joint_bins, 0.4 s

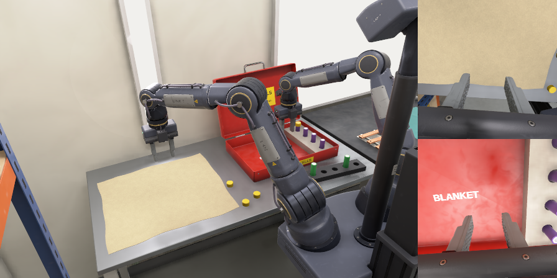R joints -24 40 0 79 -20 70 32, 515 -52 126, 1 0 -100, 0 -100 0, 42. L joints -2 23 -49 66 3 85 -43, 422 515 225, 0 0 -100, -1 -100 0, 50. Torso joints 453. Base. Camera -533 676 826, 82 -28 -50, -37 -93 -8

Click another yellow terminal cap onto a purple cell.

96 129 137 147 128 121 172 96 128 128 128 128 128 128 128 117 128 128 128 128
